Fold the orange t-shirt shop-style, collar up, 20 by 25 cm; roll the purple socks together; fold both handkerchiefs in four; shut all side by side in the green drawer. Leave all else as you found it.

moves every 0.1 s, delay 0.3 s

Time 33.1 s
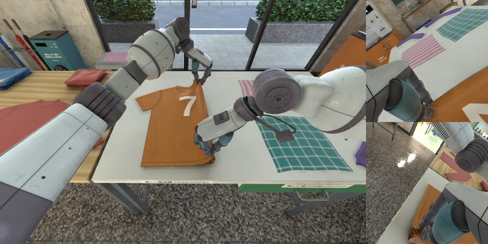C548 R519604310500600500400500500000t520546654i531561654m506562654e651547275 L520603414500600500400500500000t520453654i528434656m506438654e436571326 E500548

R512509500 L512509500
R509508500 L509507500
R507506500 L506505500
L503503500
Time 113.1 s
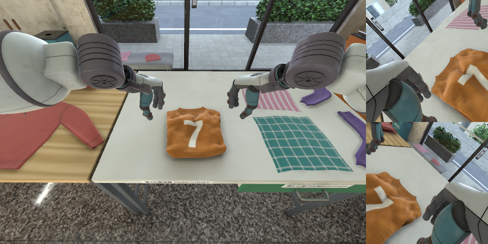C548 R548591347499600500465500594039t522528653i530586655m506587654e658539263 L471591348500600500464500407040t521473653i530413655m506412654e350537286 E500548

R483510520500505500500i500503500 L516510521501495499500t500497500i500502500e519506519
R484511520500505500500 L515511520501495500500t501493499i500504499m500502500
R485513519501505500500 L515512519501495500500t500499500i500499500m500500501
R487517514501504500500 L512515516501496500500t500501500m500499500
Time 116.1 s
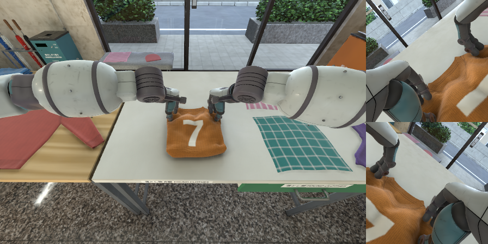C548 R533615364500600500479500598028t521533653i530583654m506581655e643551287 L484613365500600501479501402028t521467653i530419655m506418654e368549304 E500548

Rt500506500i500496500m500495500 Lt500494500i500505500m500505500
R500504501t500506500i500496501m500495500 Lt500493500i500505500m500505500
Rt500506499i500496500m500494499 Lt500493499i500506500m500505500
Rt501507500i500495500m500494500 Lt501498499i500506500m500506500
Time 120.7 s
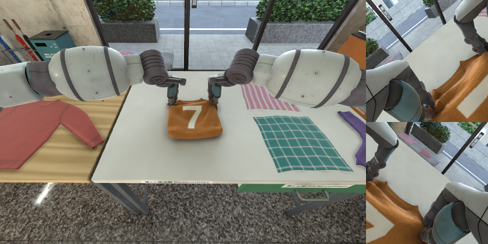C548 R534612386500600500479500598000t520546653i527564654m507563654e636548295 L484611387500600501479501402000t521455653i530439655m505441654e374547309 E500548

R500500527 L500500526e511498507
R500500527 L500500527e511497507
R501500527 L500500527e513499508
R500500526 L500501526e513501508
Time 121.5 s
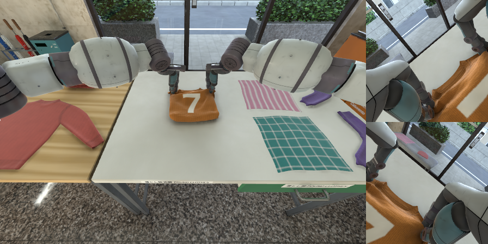C548 R534611409500600500479500598000t520546653i527564654m507563654e625548305 L484611410500600501479501402000t521455653i530439655m505441654e385547315 E500548

R501501526 L500500526
R500500527e483497512 L500500527
R500499527 L500500527e517498508
R500499527 L500500526
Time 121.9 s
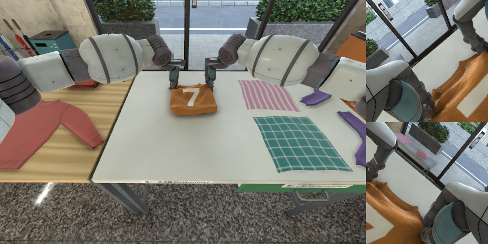C548 R533612421500600500479500598000t520546653i527564654m507563654e618549310 L484611421500600501479501402000t521455653i530439655m505441654e391547319 E500548

R500500526 L500499526
R500500525 L501501524
R500500522 L500500522
R499500517 L500500517
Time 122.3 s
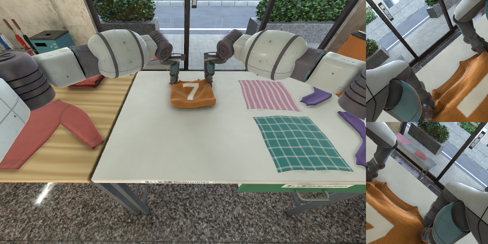C548 R534611433500600500479500598000t520546653i527564654m507563654e610548315 L484611433500600501479501402000t521455653i530439655m505441654e399547322 E500548

R500500513 L500500513
R500500507 L500500507
hold
hold
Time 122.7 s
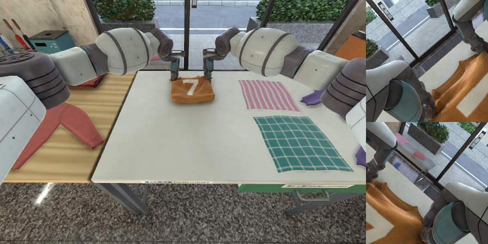C548 R533611441499600500479500598000t520546653i527564654m507563654e602549319 L484611441500600501479501402000t521455653i530439655m505441654e406548325 E500548

hold
hold
L500500500
hold
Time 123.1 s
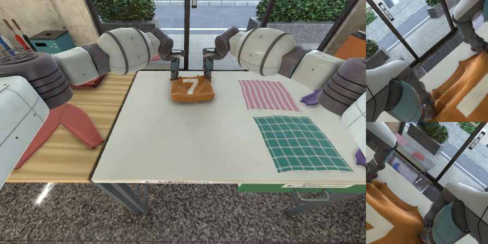C548 R533611442500600500479500598000t520546653i527564654m507563654e600549320 L484611443500600501479501402000t521455653i530439655m505441654e408548326 E500548

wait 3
R500495498 L500495498
R500489495 L500489495
R501483491 L500483492e492488498
R500481489 L500481489
R500478489e510487496 L500479488
R500479488e511487495 L500480488499500500500
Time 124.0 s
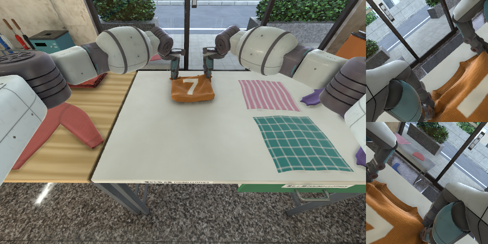C548 R533609441500600500479500598000t520546653i527564654m507563654e602548319 L484609441500600501479502402000t521455653i530439655m505441654e407547325 E500548

R500478488e511488495 L499478489
R500479488e510489495 L500478488
R500479487 L500479487499500500500
R501479486 L500479486
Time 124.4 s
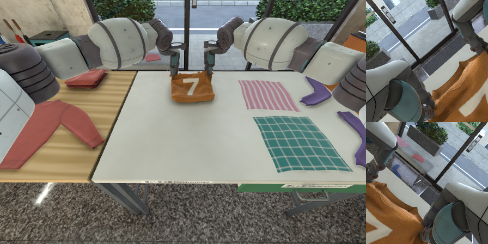C548 R534601437500600501479499598000t520546653i527564654m507563654e606544317 L484600437500600502479502402000t521455653i530439655m505441654e402543324 E500548

R500480484 L500481484
R500481483 L500482483499500500500
R500483482 L499482483e489487495
R500483482 L500483482
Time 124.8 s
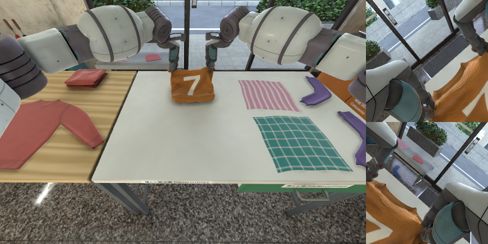C548 R534592431500600501479499598000t520546653i527564654m507563654e611539315 L484591431500600501479501402000t521455653i530439655m505441654e398538322 E500548

R500483482 L500484481
R500484481e511490492 L500484481
R500486480e511490492 L500484481
R501485480e511491492 L500485480
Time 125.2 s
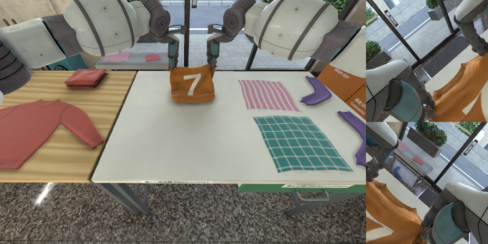C548 R534584423500600501479499598000t520546653i527564654m507563654e616536312 L484583424501600501479501402000t521455653i530439655m505441654e393533320 E500548

R500486480 L499487480
R500485480 L500485480
R500487479 L500486479
R500487479 L500487479499500501500
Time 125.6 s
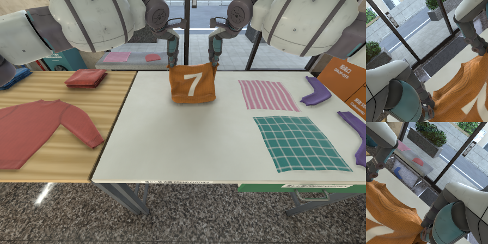C548 R534577415500600501479499598000t520546653i527564654m507563654e621533308 L484577415500600501479501402000t521455653i530439655m505441654e388530318 E500548

R500488478 L500488479e493490495
R500488478 L500488479e492489494
R500490477 L500489477
R500491477 L500491476
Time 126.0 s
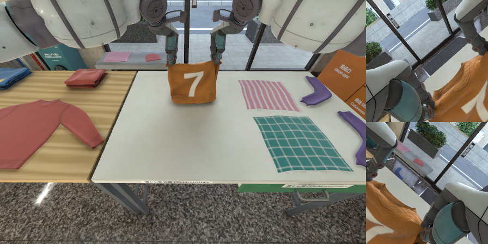C548 R534571406500600501479499598000t520546653i527564654m507563654e626530304 L484571406500600501479501402000t521455653i530439655m505441654e384528315 E500548

R500494476e509494491 L500495476
R500496476 L500496477
R500498475 L500498476
R500501475 L500501475
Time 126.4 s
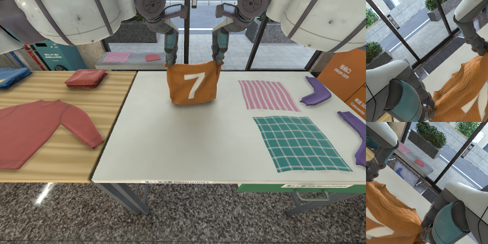C548 R534567396500600501479499598000t520546653i527564654m507563654e630529300 L484566397500600501479501402000t521455653i530439655m505441654e380525312 E500548

R500503476 L500503475
R500506476 L500505476e490498493
R500509477e510501490 L500508477
R500510478e508499491 L499509478
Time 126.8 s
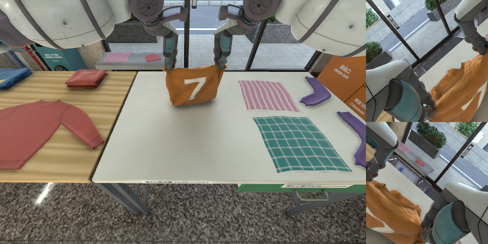C548 R534567386500600501479499598000t520546653i527564654m507563654e635529296 L484566386500600501479500402000t521455653i530439655m505441654e375525309 E500548

R500510479e508501491 L500511479
R500513479e507504492 L500513479
R500515479 L500514479
R500514480 L500514479
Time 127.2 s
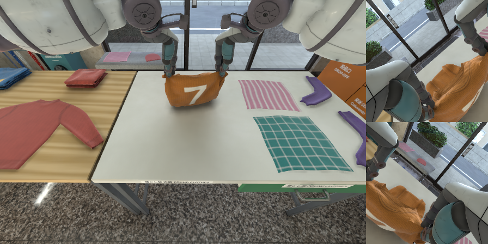C548 R534569376500600501479499598000t520546653i527564654m507563654e639529291 L484568376500600501479500402000t521455653i530439655m505441654e371524306 E500548

R500515480 L500514479
R500515480 L500515480
R500515480 L500515481
R500515481 L500516481
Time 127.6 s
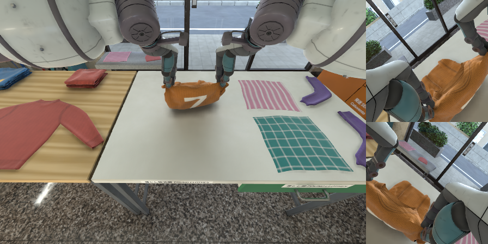C548 R534575367500600501479499598000t520546653i527564654m507563654e642531288 L484574367500600500479500402000t521455653i530439655m505441654e369527304 E500548

R500517481e506504493 L499516480e494505495
R500517481 L499517481e495504496
R500517482 L500517482
R500518483 L501518483
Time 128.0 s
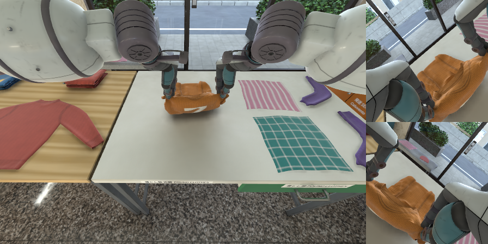C548 R533581358500600501479499598000t520546653i527564654m507563654e645534284 L484581358500600500479500402000t521455653i530439655m505441654e366530303 E500548

R500519484 L500519483
R500519485 L500519484
R500520485 L500519484
R500520485 L500519485
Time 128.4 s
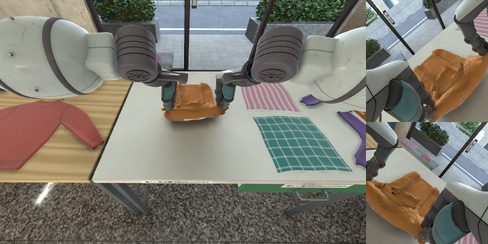C548 R533590350500600501479499598000t520546653i527564654m507563654e648537282 L484589350500600500479500402000t521455653i530439655m505441654e365534302 E500548

R500520485 L500519485e499508499
R500520485e503506496 L500520485e498508498
R500518486 L500519486e499508499
R500516488 L500516488
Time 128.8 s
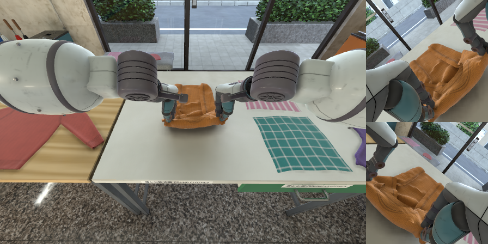C548 R533598344500600500479499598000t520546653i527564654m507563654e649541279 L484597344500600500479500402000t521455653i530439655m505441654e364539301 E500548

R500514490 L500513490
R501509493 L500509493
R500505496 L500506496
L500502499
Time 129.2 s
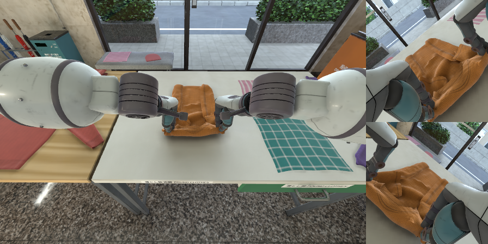C548 R533605338500600500479500598000t520546653i527564654m507563654e650544277 L484604338500600500479500402000t521455653i530439655m505441654e364542300 E500548

hold
hold
hold
R501493504501500500500 L500493504501500499500
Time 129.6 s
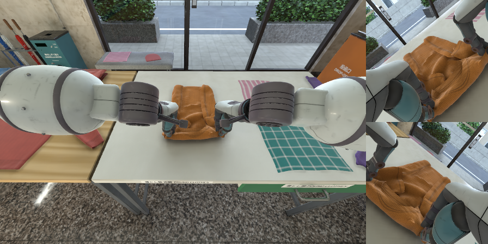C548 R533608336499600500479500598000t520546653i527564654m507563654e651546276 L484607336500600500479500402000t521455653i530439655m505441654e363544300 E500548

R501486509502500500500 L500486509502500499500
R500479513503500500500 L499479513503500499500
R500475515503500501500e499488503 L500475516503500500500e500486500
R500472517504500501500e499487502 L500473518503500500500e499484501
R501470518504500501500e499488502 L500471518504500499500e500485500
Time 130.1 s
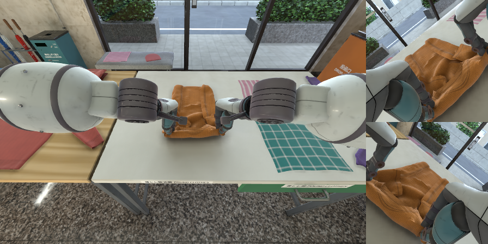C548 R534605337500600502479498598000t520546653i527564654m507563654e651545276 L484604337501600501479501402000t521455653i530439655m505441654e363543300 E500548

R500471519504500501500e498490503 L500471519504500499500e499487500
R500471520504500501500e498490503 L500470520504500499500e500487500
R500472520504500501500e498490504 L500472520504500499500e500488499
R501472521504500501500e497491504 L500473521505500499500e501488500
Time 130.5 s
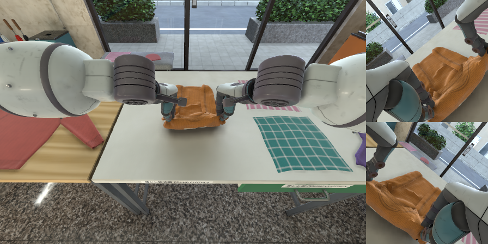C548 R534594345498600507479493598000t520546653i527564654m507563654e650540277 L484593345501600506479506402000t521455653i530439655m505441654e363537300 E500548

R501472521504500501500e497491504 L500473521504500499500
R500473521504500501500e496491505 L500472522504500499500
R500473522505500501500 L500473523504500499500
R500474523504500501500 L499475523504500499500
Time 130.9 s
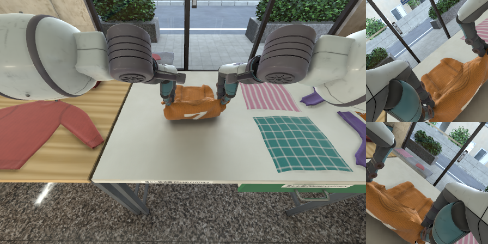C548 R534581354497599513479487597000t520546653i527564654m507563654e649536279 L484581354503599512479513403000t521455653i530439655m505441654e363532300 E500548

R500474523504500501500 L499475523504499499500
R500473523504500501500 L500474523505499499500
R501474523504501501500e495489506 L500474523505500499500
R501474523504500501500 L500474523504500499500
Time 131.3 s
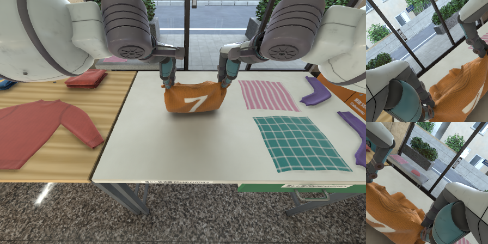C548 R534570364496598518479481596000t520546653i527564654m507562654e647532282 L484569364504598518479518404000t521455653i530439655m505441654e364527301 E500548

R500474523505500500500 L500474524504500499500e505489503
R500475523505500501500 L500475524504500499500e505489503
R500475523504500501500 L500475524504500499500e506492503
R500473523504500501500 L500474524504500499500e505492503
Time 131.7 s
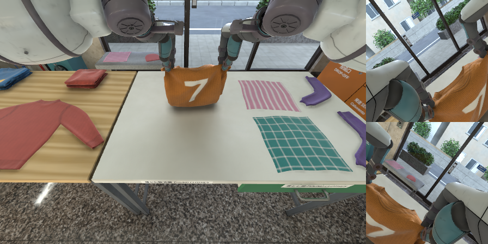C548 R534559374494597523480476595000t520546653i527564654m507562654e645528284 L484558374505597523480524405000t521455653i530439655m505441654e366524302 E500548

R501475523504500501500 L499476523504500499500e506492503
R501475524504500501500 L500475523505500499500e505493503
R500476524504500501500 L500476524505500499500e507493504
R500472524505501501500 L500474525505500499500
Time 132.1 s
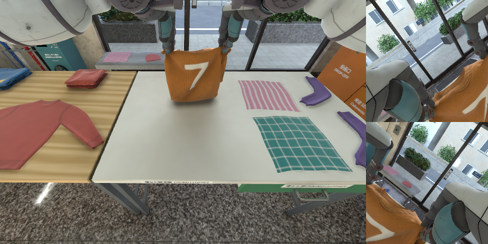C548 R534548384493595529480470593000t520546653i527564654m507562654e642525288 L484547385506596528480529406000t521455653i530439655m505441654e368520303 E500548

R500477523505501501500 L499477524504500499500
R500476525505500501500 L500476525504500499500
R501477525504500501500 L500477525504500499500
R501477525504500500500e490492509 L500477526504500499500e505497503
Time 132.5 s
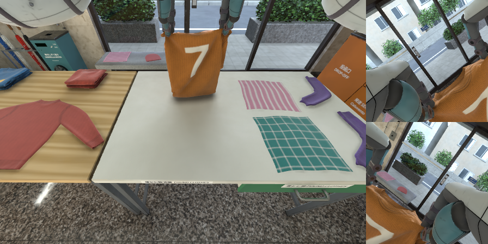C548 R534537395492594534481465592000t520546653i527564654m507562654e638522292 L484536395507594534481535408000t521455653i530439655m505441654e371517305 E500548

R500477526505500501500e489491509 L500476526505500499500e510491505
R499476526505500501500 L500477525505500500500
R501477526504500501500 L500477526505499499500
R500479526504500501500 L501480527504500499500
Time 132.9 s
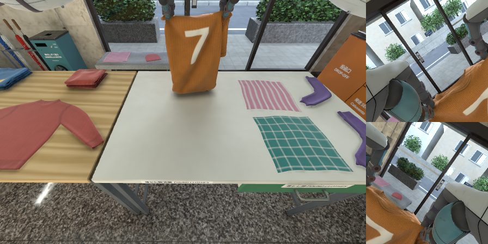C548 R534526406491592539481460590000t520546653i527564654m507562654e634519296 L484526406509592539481540410000t521455653i530439655m505441654e375514307 E500548

R500480528505500501500 L500480528504500499500
R500481528505500501500e487494510 L499480529505500499500e512495506
R501481528505501501500e486493510 L499481529505500499500e514494507
R500480528505501501500e485494511 L500481528505500499500e515494507
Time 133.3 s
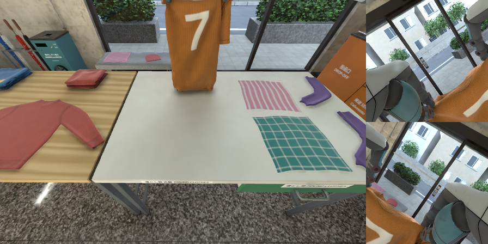C548 R534516418490589544481454587000t520546653i527564654m507562654e628517300 L484516418510589544481545413000t521455653i530439655m505441654e381512311 E500548

R500481529505500501500e485495510 L501481528505500499500
R500481529505500501500 L500481529505499499500
R501483526504500501500 L500484527505500499500
R500485523504500500500 L500486524504500499500
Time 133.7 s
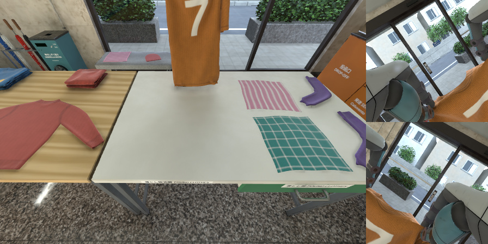C548 R534508430489586550483449584000t520546653i527564654m507562654e622514305 L484507431511586549482550416000t521455653i530439654m505441654e387509314 E500548

R500488519504500500500 L499488519503500499500
R500491514 L500489514503500500500
R501495507 L500494507
hold
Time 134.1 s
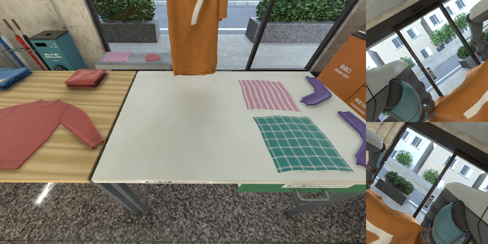C548 R534500442488583554482444581000t520546653i527564654m507562654e615512309 L484500442512583554483555418000t521455653i530439654m505440654e394508317 E500548

hold
hold
R500500500
hold
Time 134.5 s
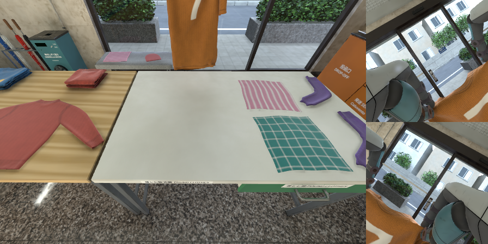C548 R534498446488582556483443580000t520546653i527564654m507562654e612512311 L484497446512582556483557420000t521455653i530439654m505440654e397507318 E500548

hold
hold
hold
hold
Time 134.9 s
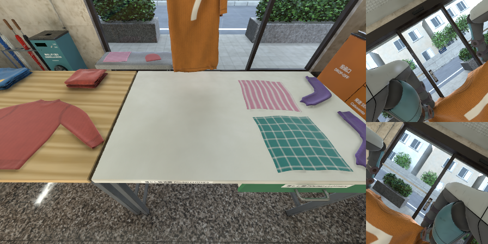C548 R534498446488582556483443580000t520546653i527564654m507562654e612512311 L484497446512582556483557420000t521455653i530439654m505440654e397507318 E500548

hold
hold
hold
hold
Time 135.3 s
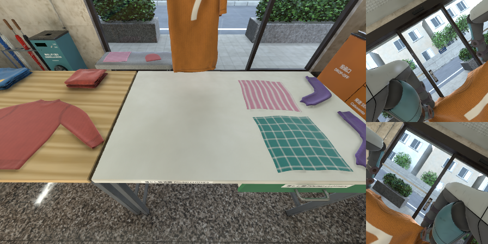C548 R534498446488582556483443580000t520546653i527564654m507562654e612512311 L484497446512582556483557420000t521455653i530439654m505440654e397507318 E500548

hold
hold
hold
hold
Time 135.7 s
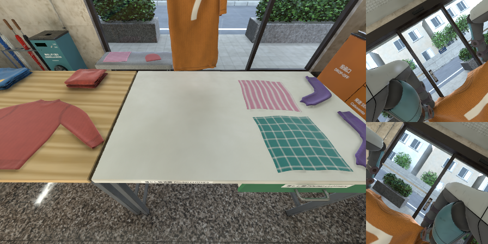C548 R534498446488582556483443580000t520546653i527564654m507562654e612512311 L484497446512582556483557420000t521455653i530439654m505440654e397507318 E500548

hold
hold
hold
hold
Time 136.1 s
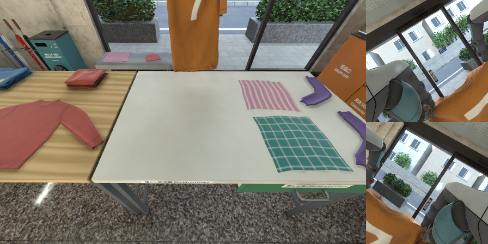C548 R534498446488582556483443580000t520546653i527564654m507562654e612512311 L484497446512582556483557420000t521455653i530439654m505440654e397507318 E500548

hold
hold
hold
hold
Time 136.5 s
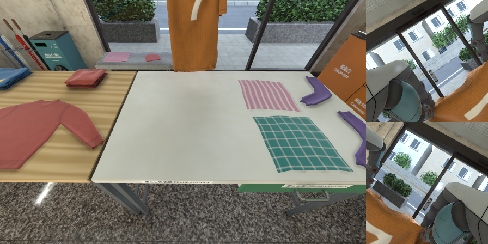C548 R534498446488582556483443580000t520546653i527564654m507562654e612512311 L484497446512582556483557420000t521455653i530439654m505440654e397507318 E500548

hold
hold
hold
hold
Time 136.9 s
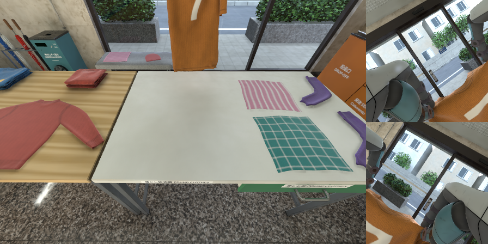C548 R534498446488582556483443580000t520546653i527564654m507562654e612512311 L484497446512582556483557420000t521455653i530439654m505440654e397507318 E500548

hold
hold
hold
hold
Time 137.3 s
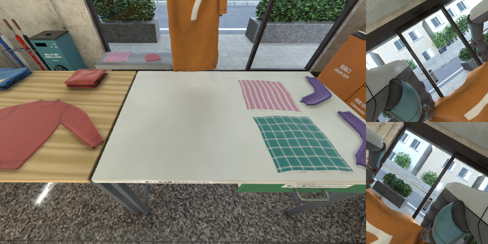C548 R534498446488582556483443580000t520546653i527564654m507562654e612512311 L484497446512582556483557420000t521455653i530439654m505440654e397507318 E500548

hold
R500504501 L500504501
R500509502 L500509502e499500500
R500514504 L500514504499500500500
R500516505499500500500 L500516505
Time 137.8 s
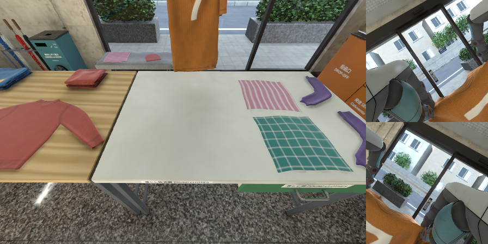C548 R534498446488582556483443580000t520546653i527564654m507562654e612512311 L484497446512582556483557420000t521455653i530439654m505440654e397507318 E500548

R500518505e501505500 L500519505499500500500
R499519504499500500500 L499519504499500500500
R500520503 L499519503498500500500
R500518502499500500500 L500517501e497505500
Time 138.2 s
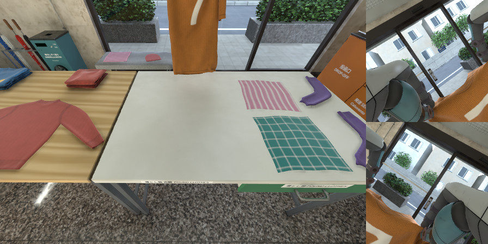C548 R534503447488582556483443580000t520546653i527564654m507562654e612514312 L484503448512583555483556419000t521455653i530439654m505440654e396509318 E500548

R500519498498500500500 L501518497499500500500e495505499
R499517494 L500516492499500501500e493504498
R499518490498500499500 L500517488
R500512487 L500510486499500500500
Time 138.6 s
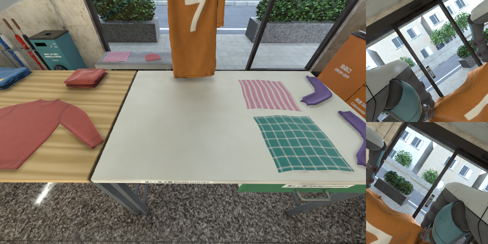C548 R534512449488583554483444581000t520546653i527564654m507562654e613517312 L484511449512584553483555418000t521455653i530439654m505440654e396513319 E500548

R500511483 L500510483498500500500
R501509482498500500500 L499507482498500500500
R500507481 L501506482498500500500
R500506481498500499500 L500506482498500501500e491498495
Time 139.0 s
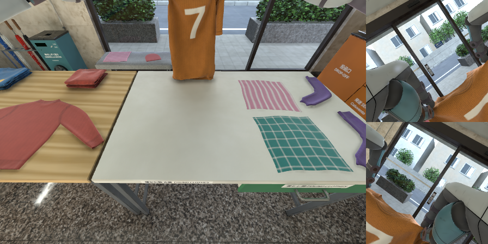C548 R534519445489584553482446582000t520546653i527564654m507562654e616520310 L484517445511584552482554417000t521455653i530439654m505440654e392516318 E500548

R499506481498500499500 L500506481498500501500e490497494
R500504481497500500500 L500504481497500500500
R500505481497500500500 L500505481
R500504482 L500503482498500500500
